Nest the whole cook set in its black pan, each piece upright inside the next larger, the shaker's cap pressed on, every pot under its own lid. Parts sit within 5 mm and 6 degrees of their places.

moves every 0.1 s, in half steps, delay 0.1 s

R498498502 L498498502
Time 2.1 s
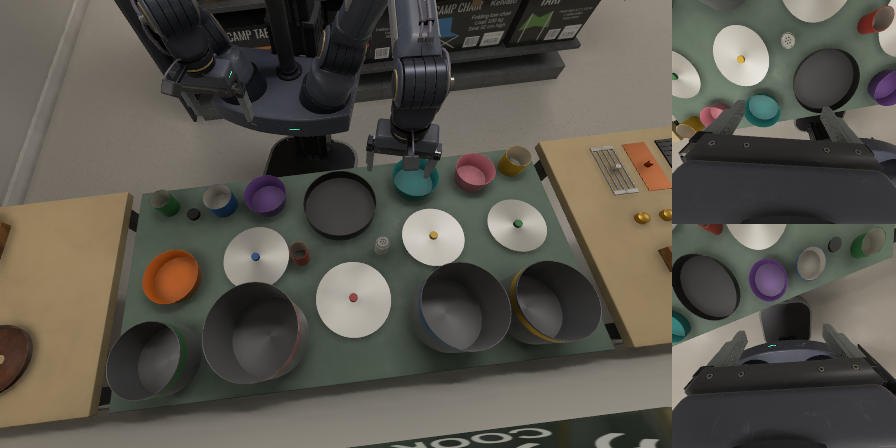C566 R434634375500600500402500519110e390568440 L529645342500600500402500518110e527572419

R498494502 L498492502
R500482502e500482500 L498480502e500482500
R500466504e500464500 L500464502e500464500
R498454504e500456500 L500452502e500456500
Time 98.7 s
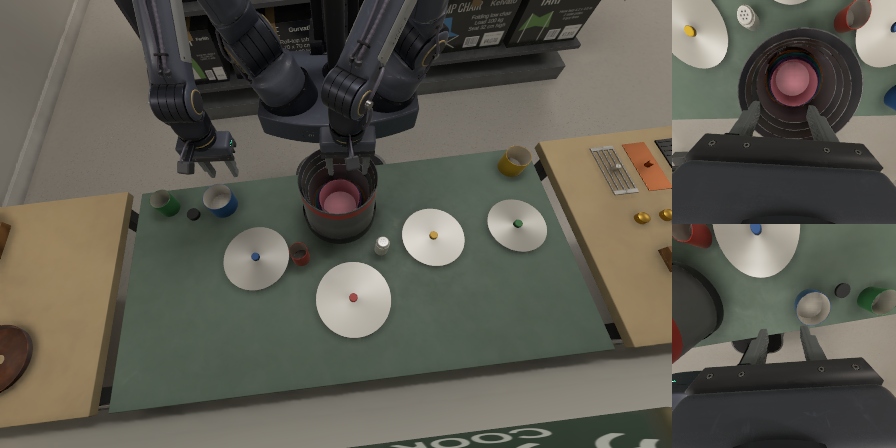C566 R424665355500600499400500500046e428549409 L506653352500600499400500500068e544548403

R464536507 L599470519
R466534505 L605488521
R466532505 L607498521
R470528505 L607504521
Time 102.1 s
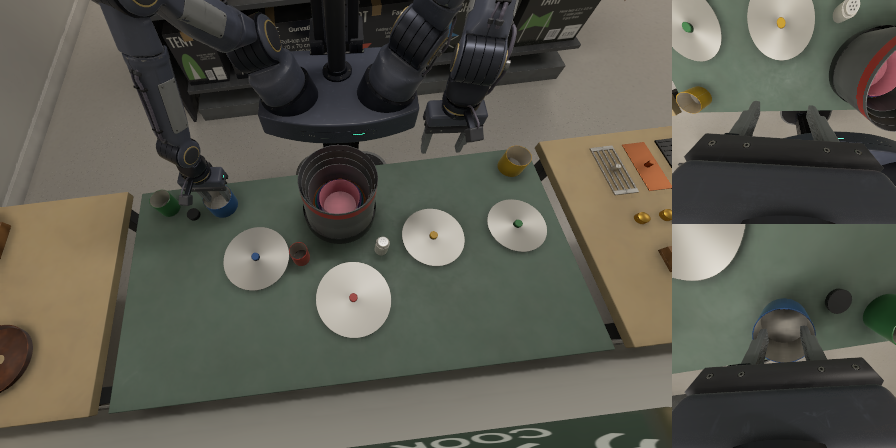C566 R408698357500600500400500500046e420565379 L556652360500600500400500500068e573549423

hold
hold
hold
R514484502
R530464499
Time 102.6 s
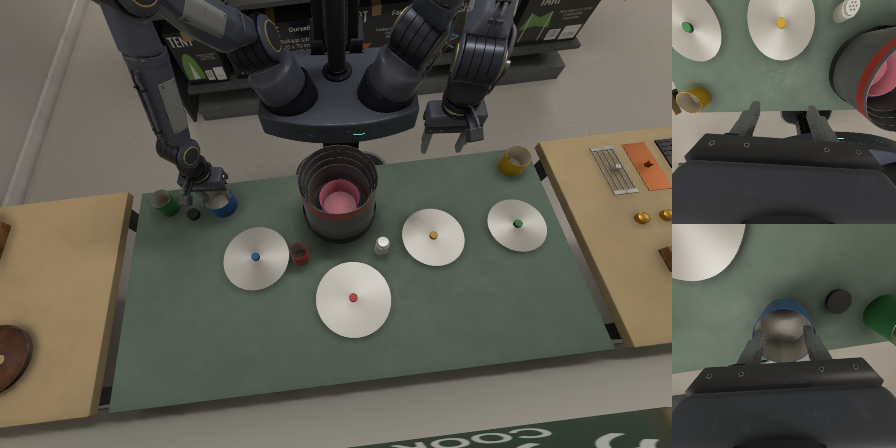C566 R409697357500600500400500500055e421564379 L556652360500600500400500500068e573549423

R546446497
R560434494e563456544
R566428494e562456554
R570422494e548458565
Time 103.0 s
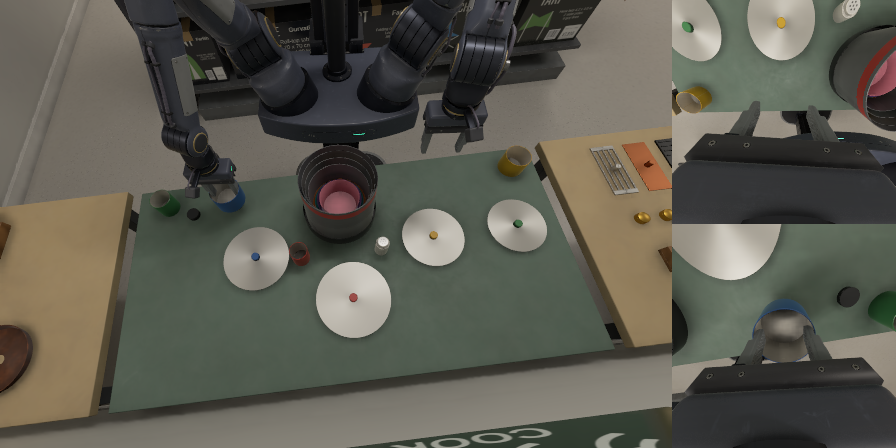C566 R421683355500600499400500500055e433555389 L556652360500600500400500500068e573549423

R566424494e534464569
R566426492e522474565
R568424492e512478564
R568426494e504484558
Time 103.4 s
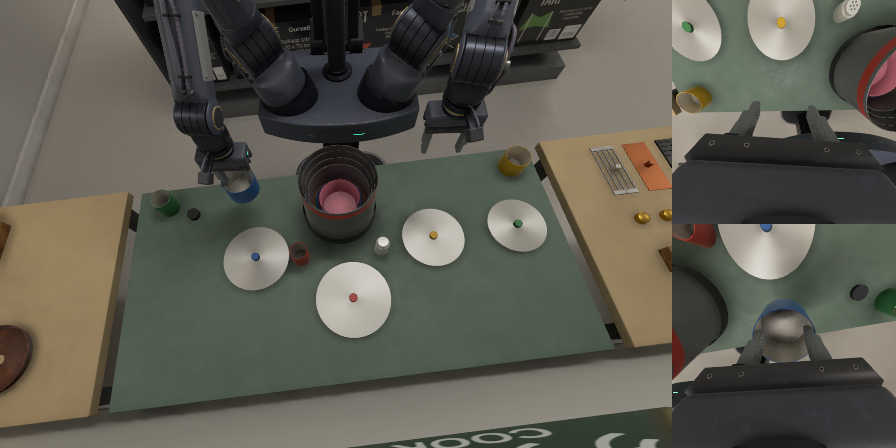C566 R434668353500600500400500501055e438549401 L556652360500600500400500500068e573549423

R572428494e499488548
R574430492
R574434492
R578438494
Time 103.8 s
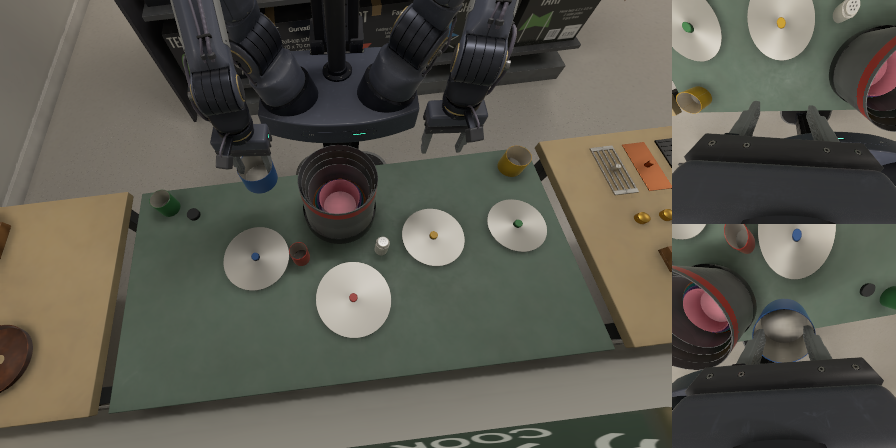C566 R450653352500600500400500500055e438546412 L556652360500600500400500500068e573549423

R584446494500500500500
R592458491
R594478489
R594496491
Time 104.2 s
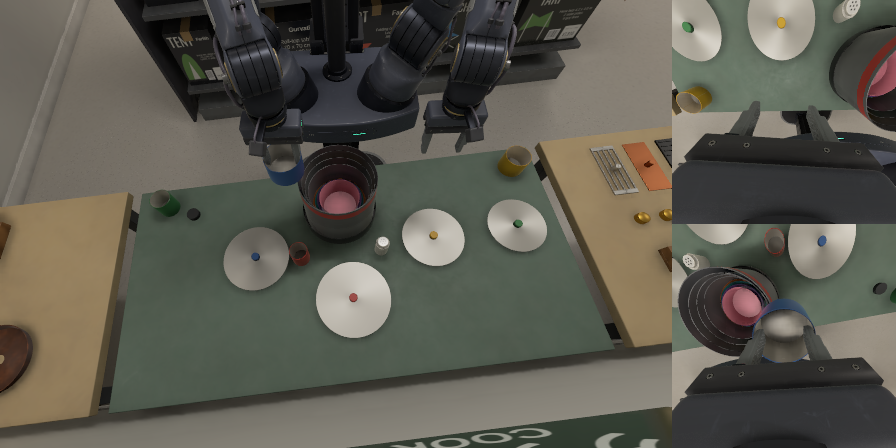C566 R472642349500600500400500500055e446546413 L556652360500600500400500500068e573549423

R580514494
R564526494
R546528497e550510485
R530522499e536508491
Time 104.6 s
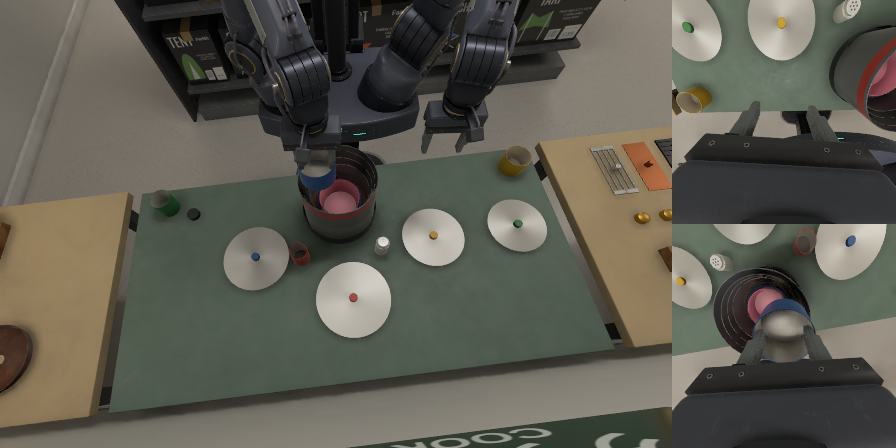C566 R487647347499600500400499501055e459548408 L556652360500600500400500500068e573549423

R516512502
hold
hold
hold
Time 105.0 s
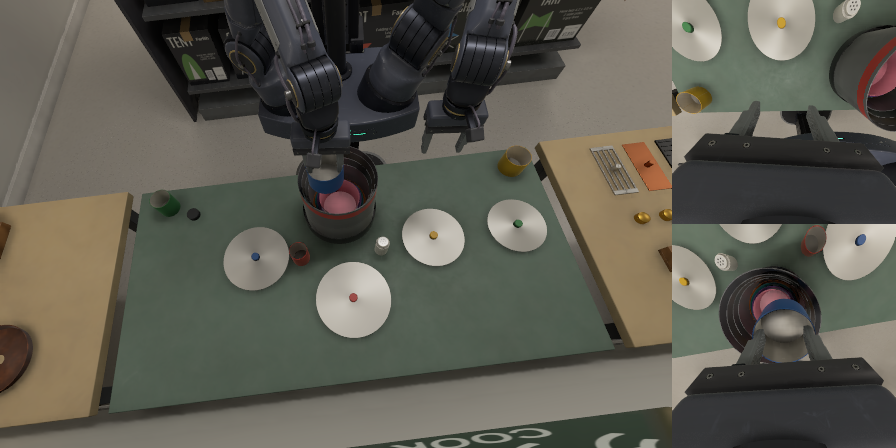C566 R489649347500600500400500500055e461548407 L556652360500600500400500500068e573549423

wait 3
R498498502
hold
hold
R514518508
R530542513
R530562513
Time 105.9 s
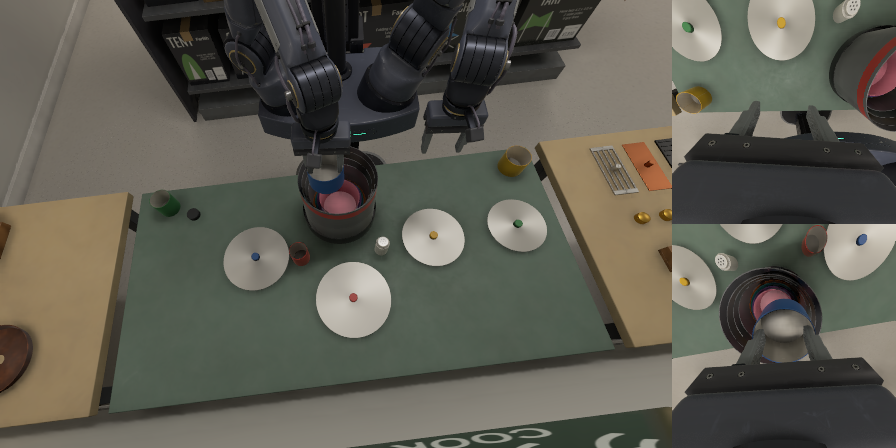C566 R490650348500600500400500500055e462549407 L556652360500600500400500500068e573549423

R524574511
R514580508500500500500
R502580504
R498580502
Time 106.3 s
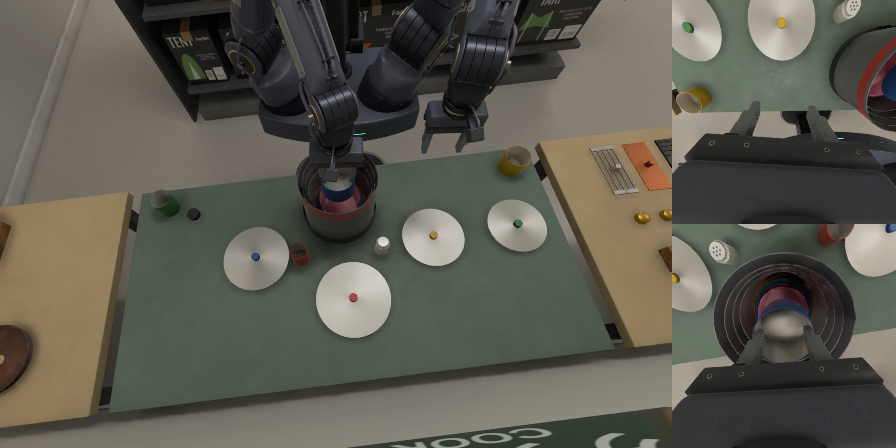C566 R496669349499600500400499500055e474555398 L556652360500600500400500500068e573549423

R498572502
R498562502
R498550502
R498534502
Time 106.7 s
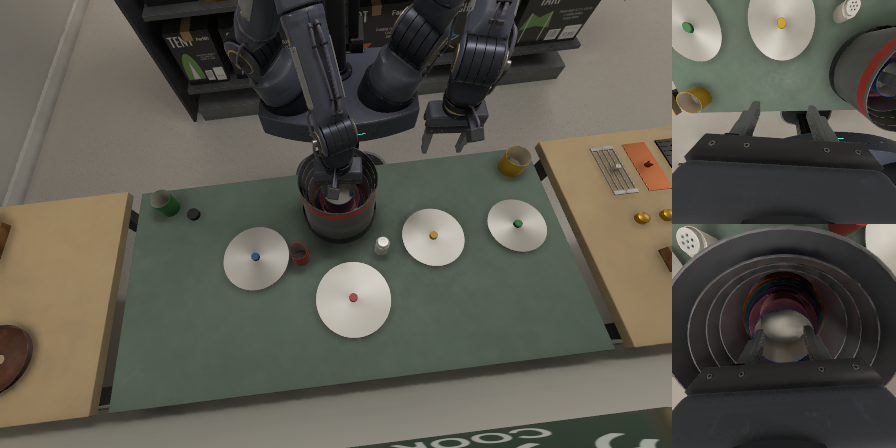C566 R496684349499600500400499500055e480561389 L556652360500600500400500500068e573549423

R498524502
hold
R498502502
hold
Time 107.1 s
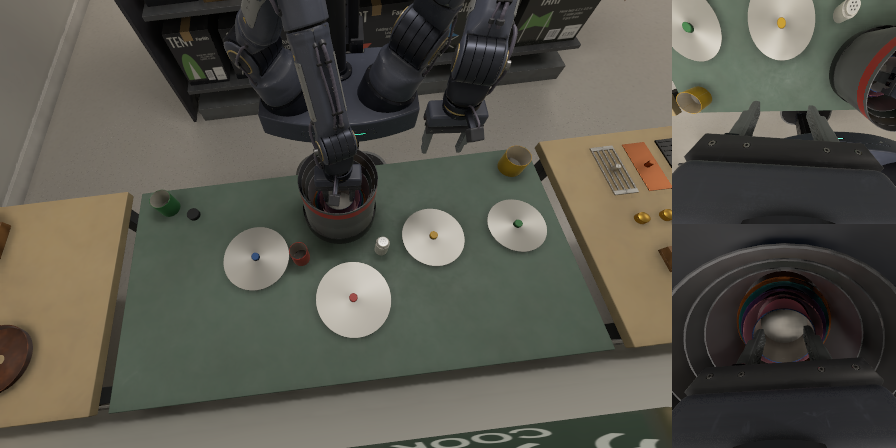C566 R496689349500600500400500500055e481563387 L556652360500600500400500500068e573549423

hold
R498500502500500500490
hold
hold
hold
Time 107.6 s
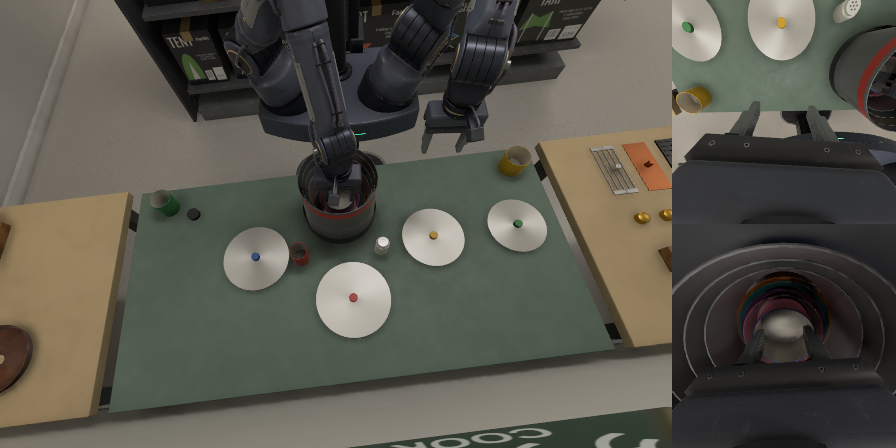C566 R496689349500600500400500500045e481563387 L556652360500600500400500500068e573549423

hold
hold
R498472500 L518506509500500500466
R496444500 L540516517
R492422504 L561522522
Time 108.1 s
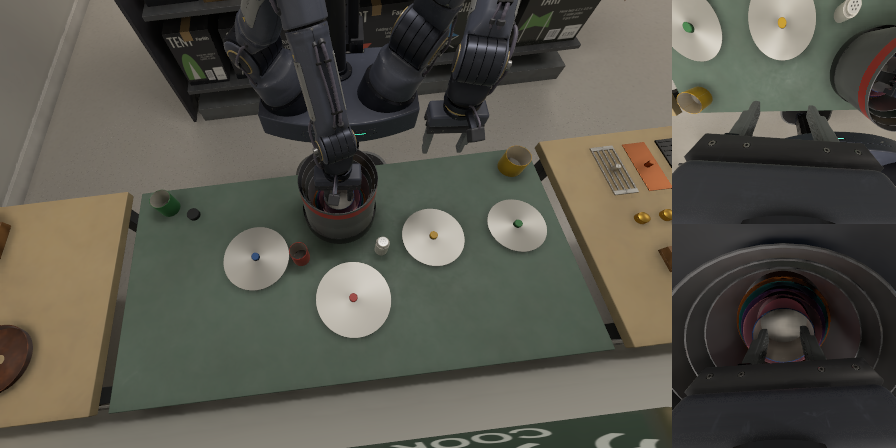C566 R496685349500600500400500500045e478560391 L559653361500600500400500500068e574549424

R484410504 L573526526
R474406503e452460555 L579530528
R462406503 L583532530
R448414505 L583530530
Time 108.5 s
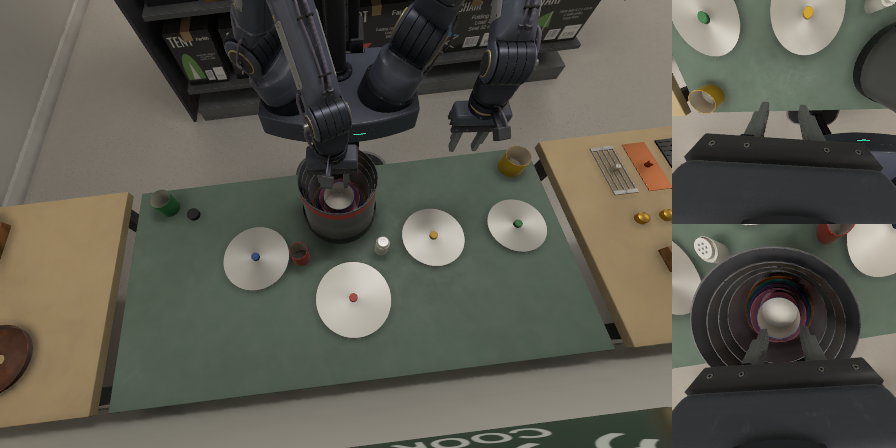C566 R493668350500600500400500500045e470553400 L573659366499600500400499500035e575549426

R434426506 L581530528
R418444506 L583530528500498498500
R406464509 L583530530
R402482509 L581530528
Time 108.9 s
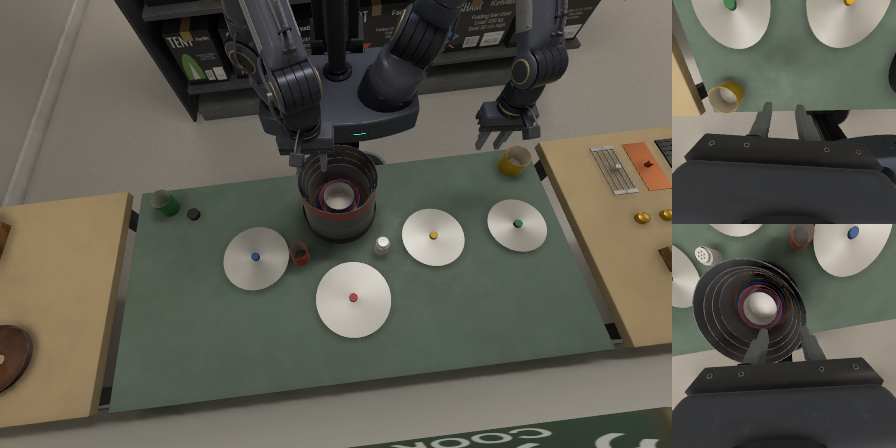C566 R476651351500600500400500500045e450546411 L594667372500600500400500499034e574549419

R398494509 L583530528
R398502509 L583530528
R400506509 L581530528
R408506509 L573526526
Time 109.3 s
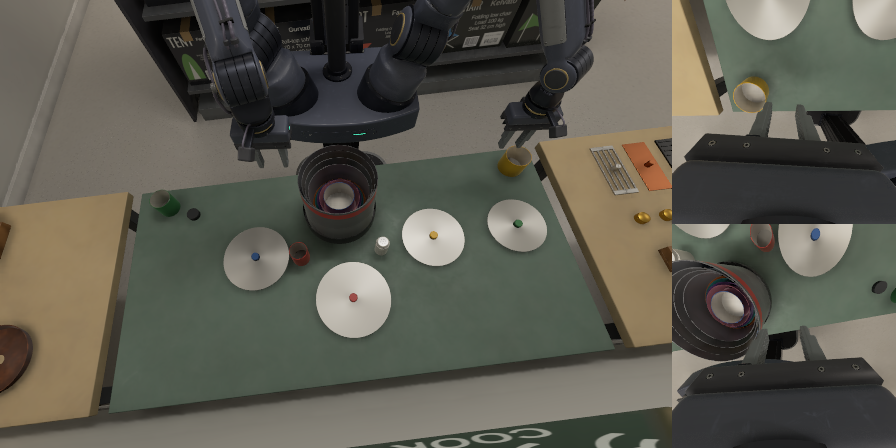C566 R454650353500600500400500500045e436546415 L613674378500600500400500499034e578553406

R422506506 L561522522e525524461
R436506506e484502506 L549518519e523522469
R456504505 L534512513
R476502505 L518506507500500500500
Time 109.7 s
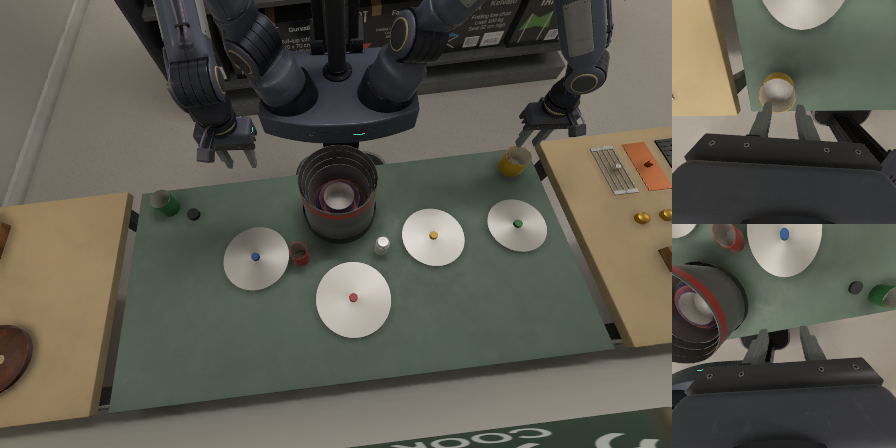C566 R439651354500600500400500500045e431547417 L624678382500600500400500499034e582557401

hold
hold
hold
hold
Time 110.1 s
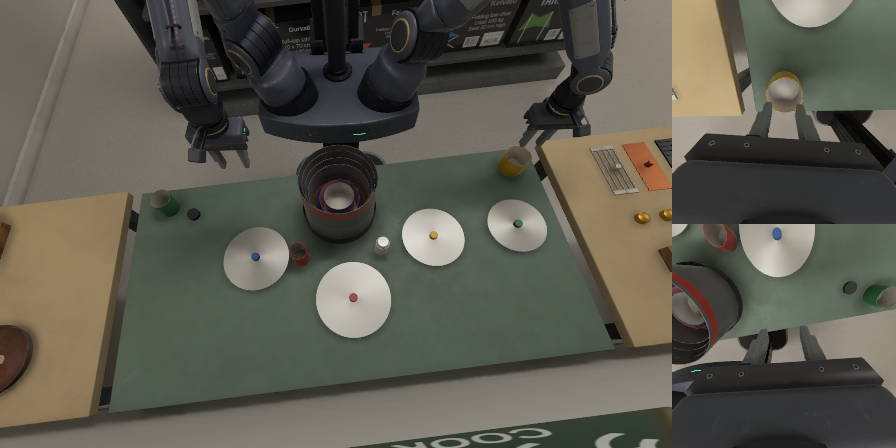C566 R436652354500600500400500500045e430547417 L627679383500600500400500499034e583558400

hold
L498524504
L496552506
L496566506
L498562502
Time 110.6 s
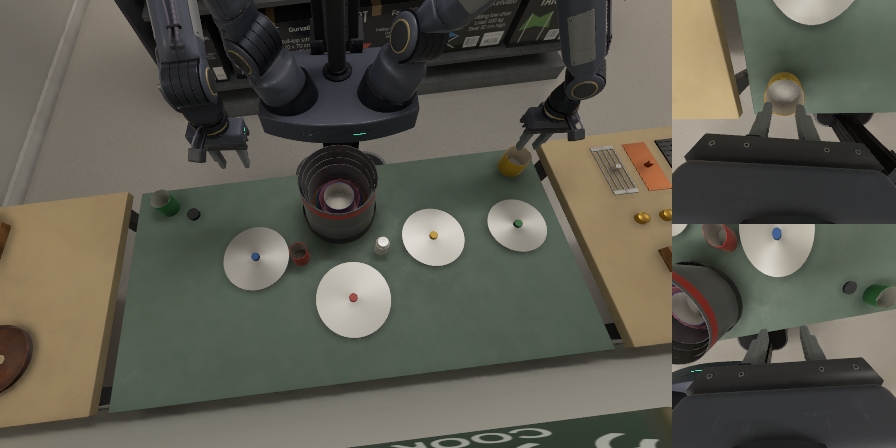C566 R436652354500600500400500500045e430547417 L627685383500600500400500499034e586561397

L498548502500500498500
L498532502
L498516502
L500504502
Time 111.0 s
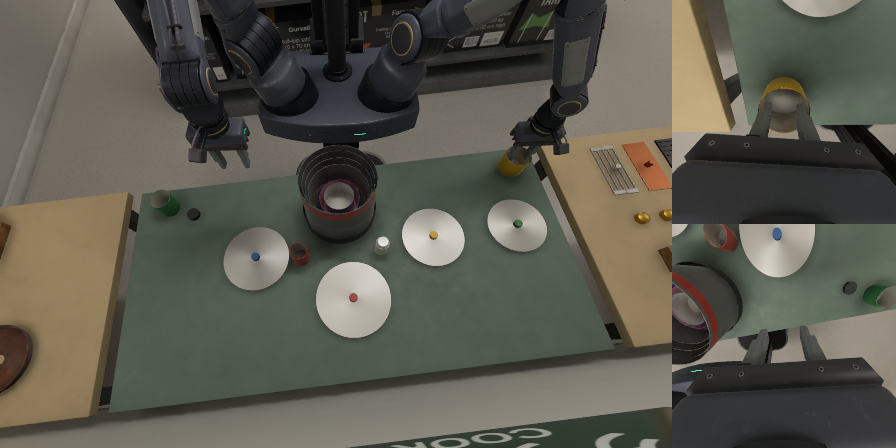C566 R437652354500600500400500500045e430547417 L626696383500600500400500499034e592568391

hold
hold
L498498502500500500512
hold
hold
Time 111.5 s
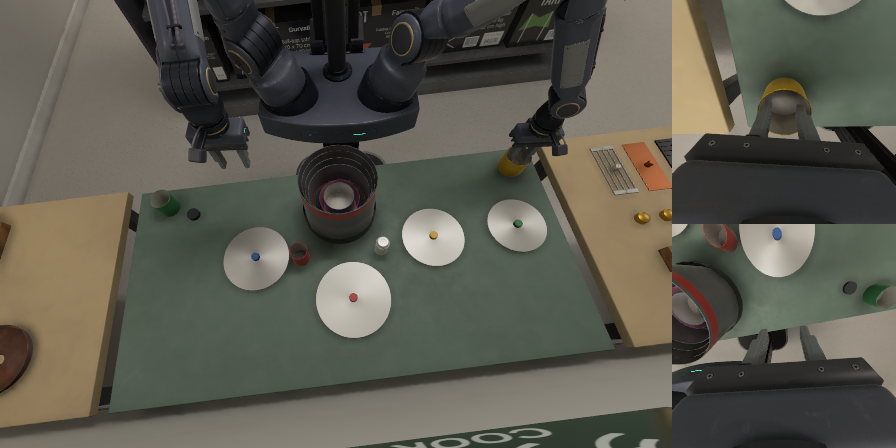C566 R437652354500600500400500500045e430547417 L627697383500600500400500499034e593568391

hold
hold
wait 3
L486482496
L470464493
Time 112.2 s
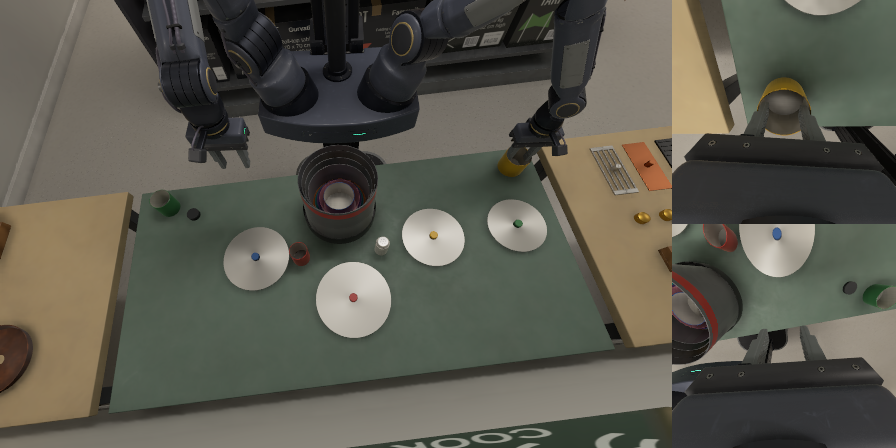C566 R437652354500600500400500500045e430547417 L626697383500600500400500499043e592567391

L448450485
L429446480
L417446478
L411446476
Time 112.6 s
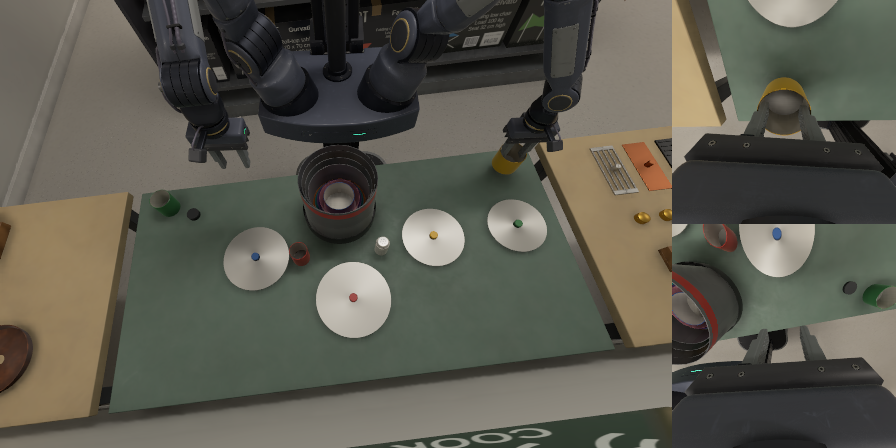C566 R437652354500600500400500500045e430547417 L614686379500600500400500499043e579557397

L411448474
L411452474e447468546
L411454474e455474551
L409452475e468478557
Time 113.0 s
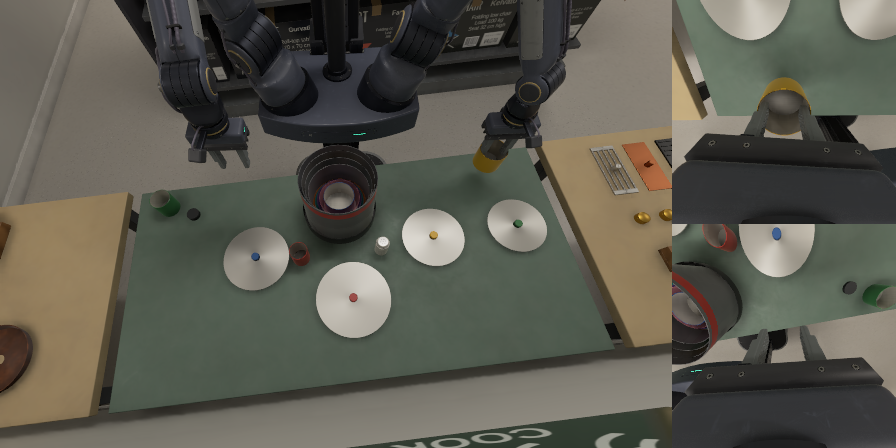C566 R436652354500600500400500500045e430547417 L594675374501600500400501499043e567550407

L409452475e482484559
L409454475e491490552
L405454473e497494544
L405452473e497494532
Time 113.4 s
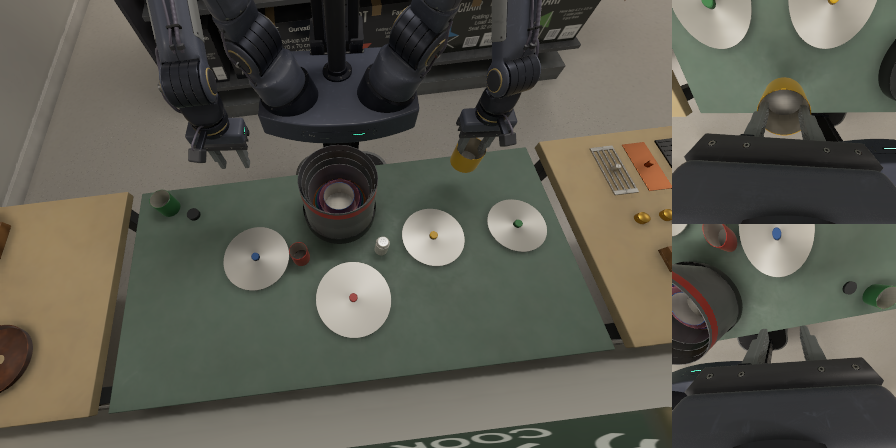C566 R436652354500600500400500500045e430547417 L577667369501600500400501499043e564547417

L409454475e489494518
L407456475e478494509
L409456475e468494501
L409456475e458494497
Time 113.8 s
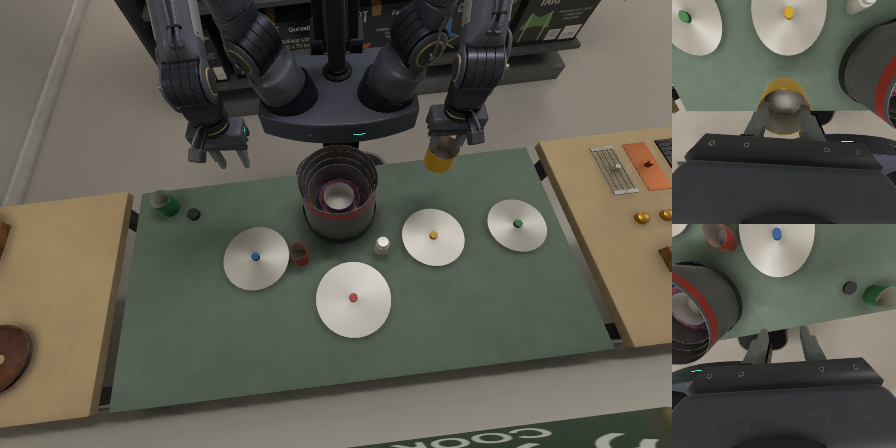C566 R436652354500600500400500500045e430547417 L555656362501600501400501499043e560546421

L405458473
L405460475
L405462475
L405466473
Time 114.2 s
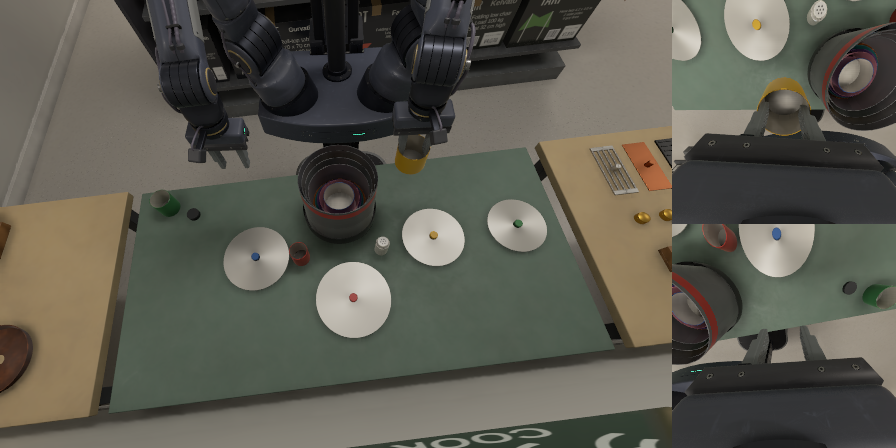C566 R436652354500600500400500500045e430547417 L537648357501600500400501499043e551545420

L407480473
L405494473
L417510478e429512476
L429518482e435514478
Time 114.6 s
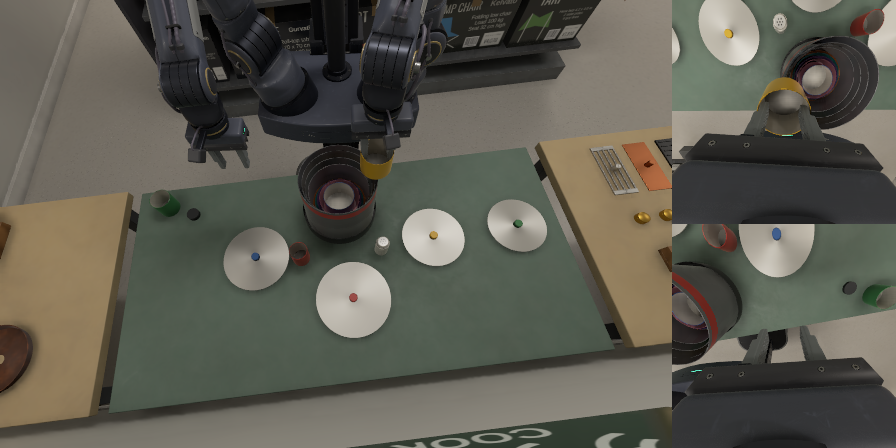C566 R436652354500600500400500500045e430547417 L515643351501600501400501499043e536546415

L450520485
R502498502 L468518491
L484510496
L496502500
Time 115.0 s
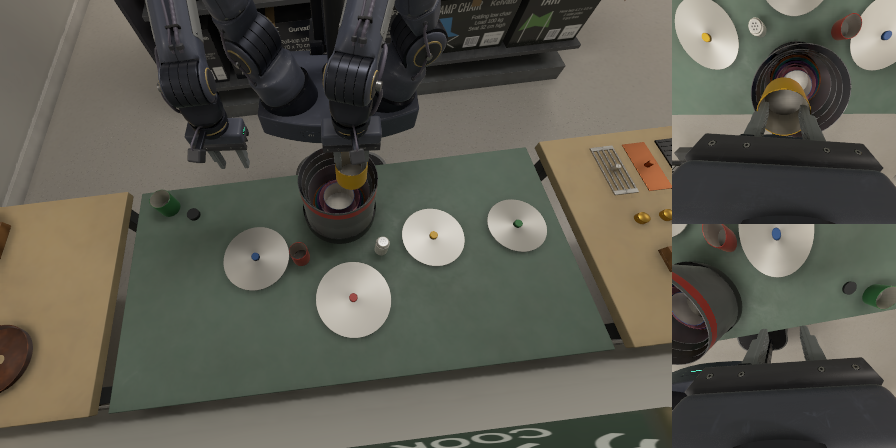C566 R436652354500600500400500500045e430547417 L503648347501600501400501499043e524549411

hold
hold
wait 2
L504498502
hold
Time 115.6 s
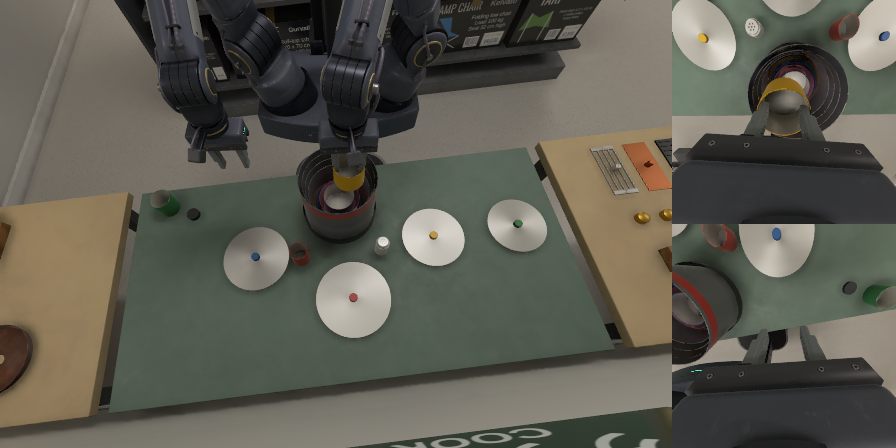C566 R436652354500600500400500500045e430547417 L503648347500600500400500499043e524549411

hold
hold
L486518508
L470540515498500502500
L468550515
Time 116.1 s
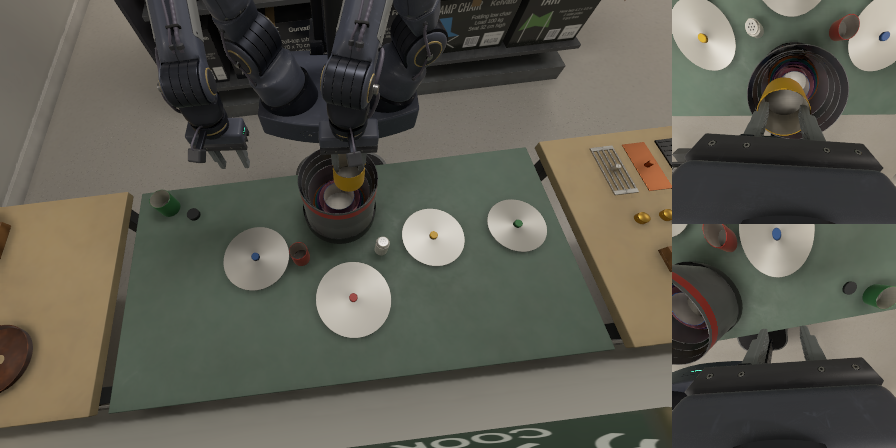C566 R436652354500600500400500500045e430547417 L502650348500600500400500499043e523550410

L474550511
L486550508
L496552504500500500500
L502552502
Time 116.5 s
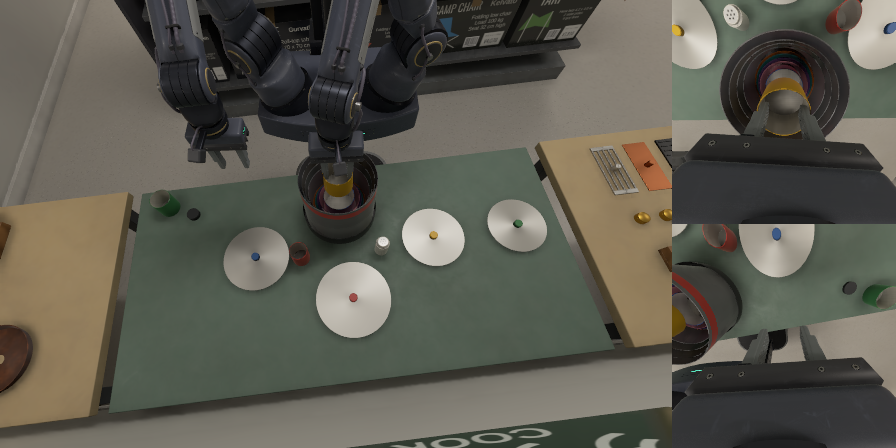C566 R436652354500600500400500500045e430547417 L496661350500600500400500499043e517553407

L502554502
L502556502
L502564502e471528465
L502560502
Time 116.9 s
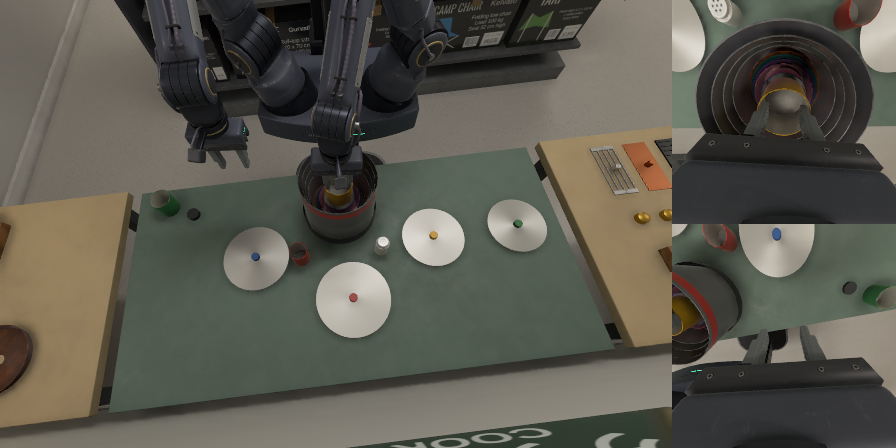C566 R436652354500600500400500500045e430547417 L496676350500600500400500499043e510559398

L502552502
L502540502
L502526502
L500512502
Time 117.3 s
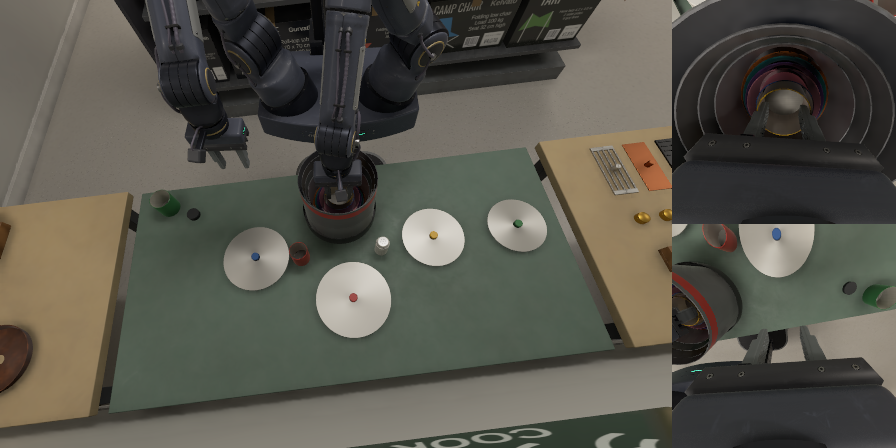C566 R436652354500600500400500500045e430547417 L496686350500600500400500499043e507563393

hold
hold
L502500502500500500490
hold
hold
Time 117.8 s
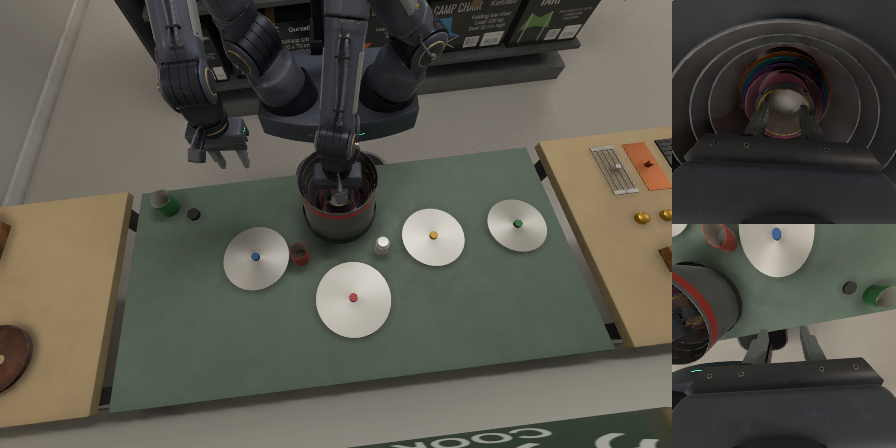C566 R436652354500600500400500500045e430547417 L496687350500600500400500499043e506563392

hold
hold
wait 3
R482506503500500500476 L502472500
R460516503 L504446500
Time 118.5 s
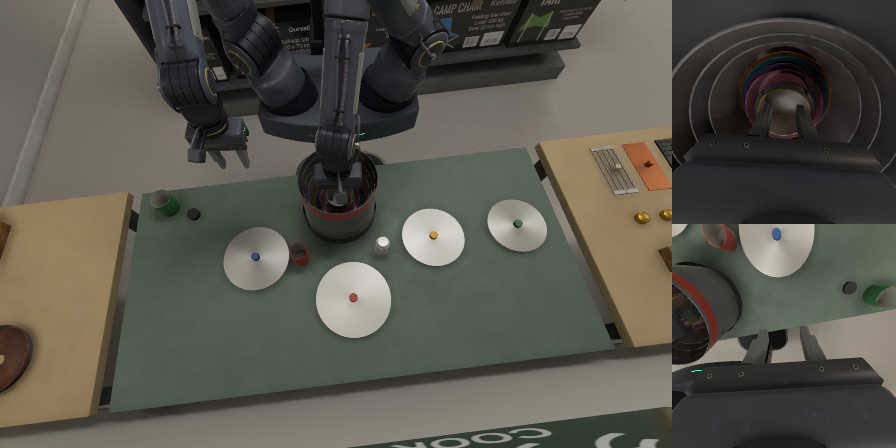C566 R436652354500600500400500500045e430547417 L496687350500600500400500499033e507562393

R440522504 L508424502
R428526504 L518410499
R424528504 L530408497
R420530502 L544410497e551466545
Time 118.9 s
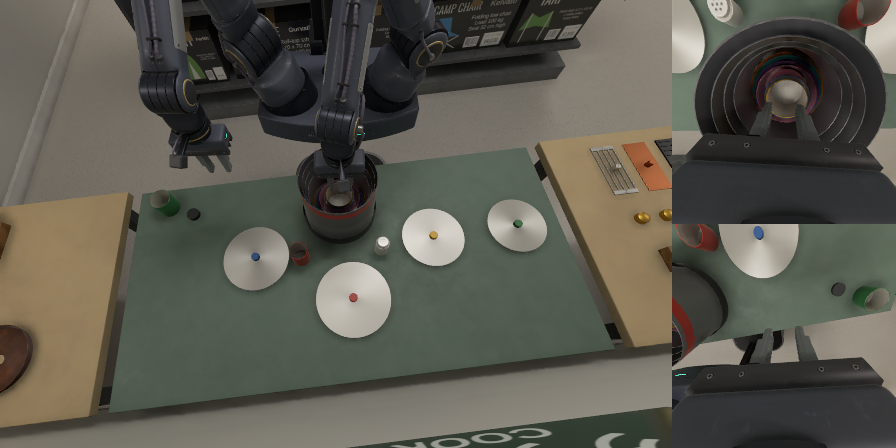C566 R422657354500600500400500500021e429548412 L499669349500600500400500499033e516554403

R418532502 L558420494
R418532504 L572432492
R418530504 L586450492
R418530502 L596468491
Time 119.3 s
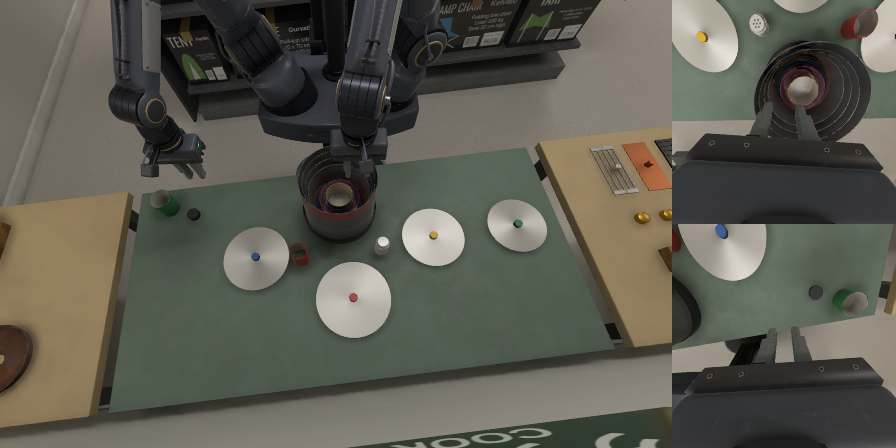C566 R403665355500600500400500500021e427550403 L512653347500600500400500499033e530548410

R420530502 L598484489
R418532504 L600494487
R420530504 L598500489e538498491
R424528504 L596504489e532500489
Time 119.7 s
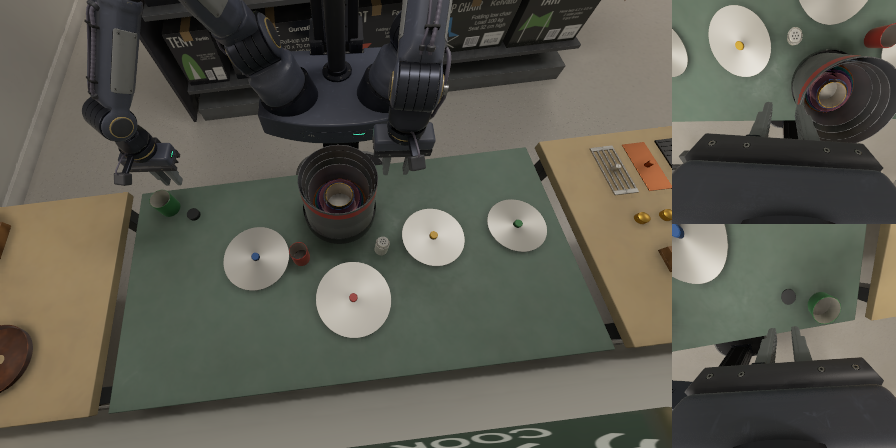C566 R387671355500600500400500500021e422555395 L531650345500600500400500499033e540547409

R434524504 L588504492e530502485
R442522504 L578504492e526502485
R456516503 L560504492e518504487
R466512503 L544504495e510504490
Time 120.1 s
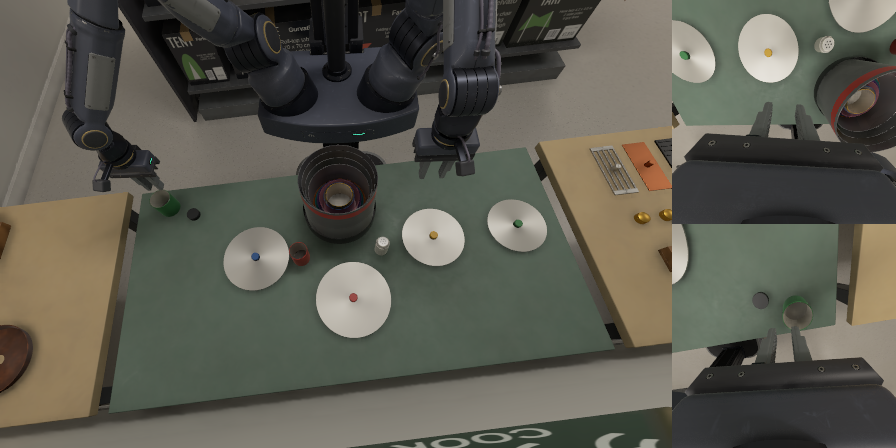C566 R371678356500600500400500500021e413562387 L552651342500600500400500499033e548547406

R482504503 L524502499e504502494
R496500502500498500500 Le500500498
hold
hold
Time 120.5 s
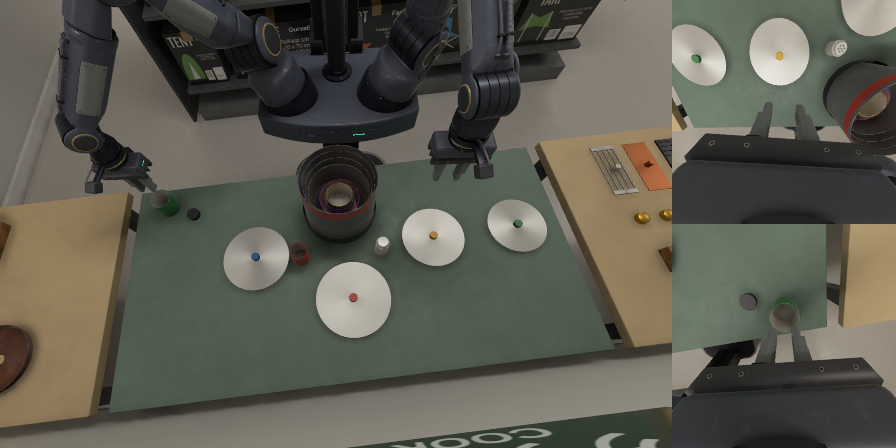C566 R367679356500600500400500500021e412563386 L556652341500600500400500499033e548548405

hold
hold
R502498502
R504498502
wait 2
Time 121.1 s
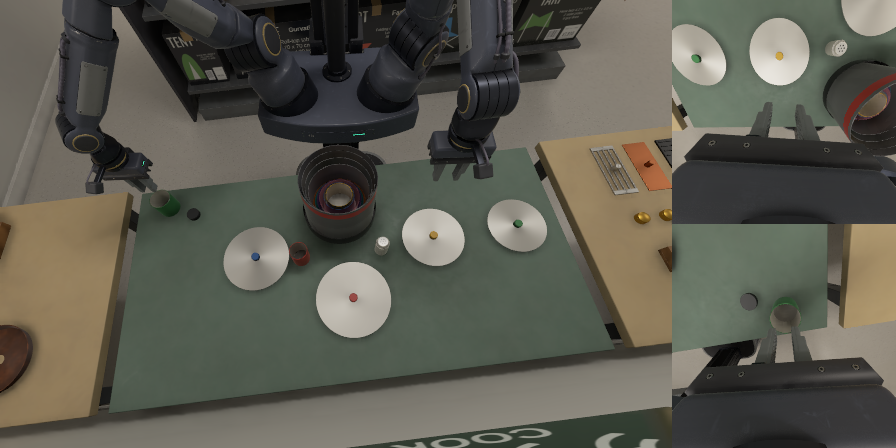C566 R368679356500600500400500499021e412563386 L556652341500600500400500499033e548548405

hold
R498524502
R494552502
R496566500
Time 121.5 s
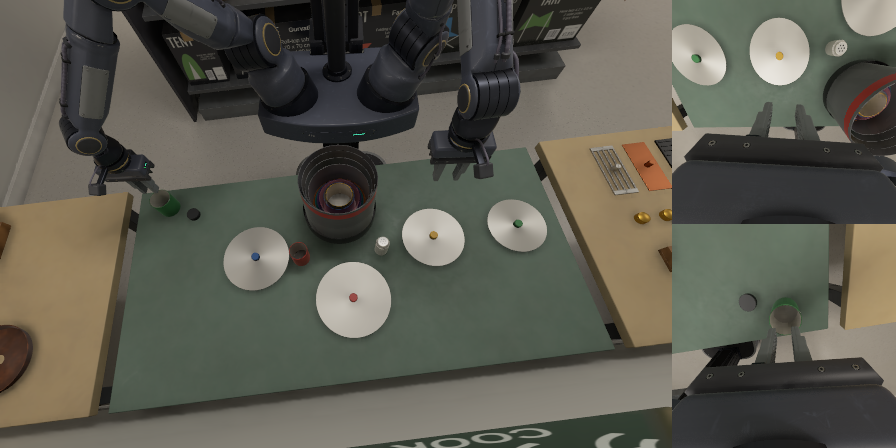C566 R367683356500600500400500500021e411564385 L556652341500600500400500499033e548548405

R500562502
R502548502
R502534502
R500518502
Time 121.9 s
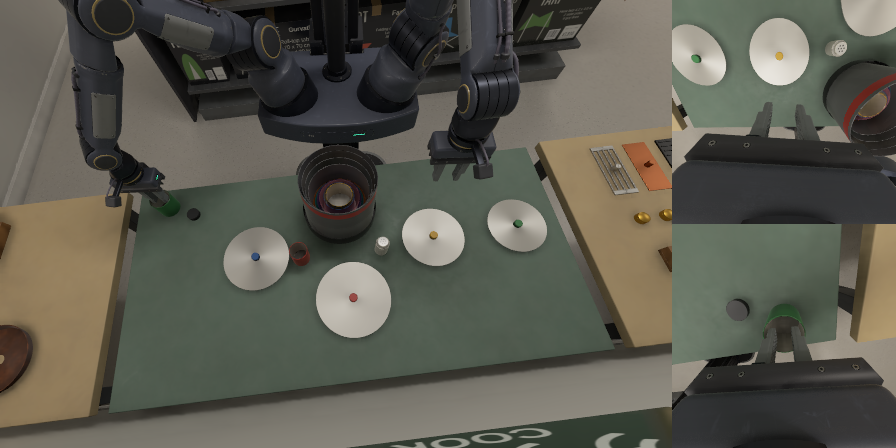C566 R367696356500600500400500500021e406573378 L556652341500600500400500499033e548548405

hold
hold
hold
R502498502500500500512
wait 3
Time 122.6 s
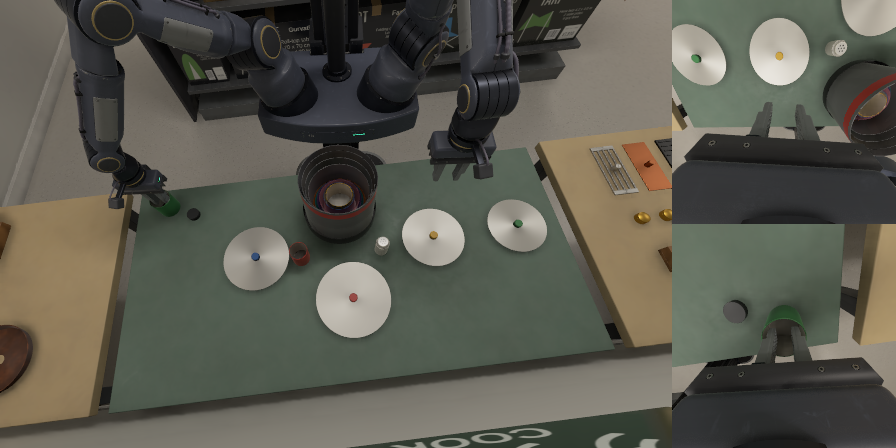C566 R367697356500600500400500500021e405574378 L556652341500600500400500499033e548548405

hold
hold
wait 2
R510476500e518484501
R524454499
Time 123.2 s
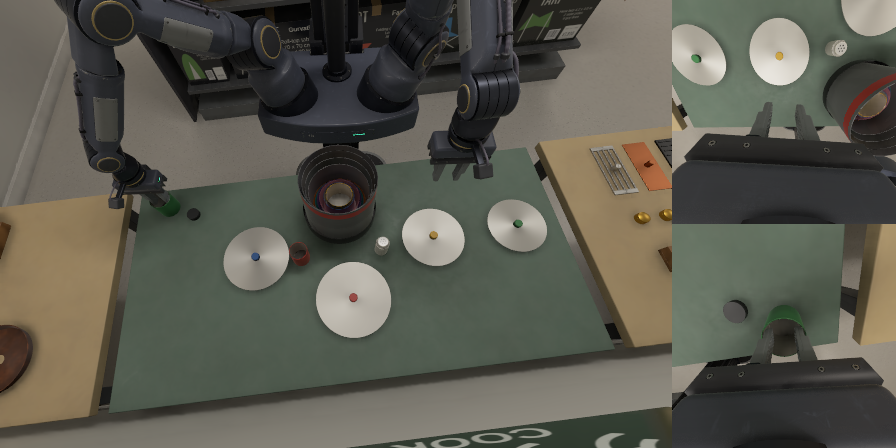C566 R367696356500600500400500500030e407572378 L556652341500600500400500499033e548547405

R548440499 L502500502
R570434498
R584434496
R590440495
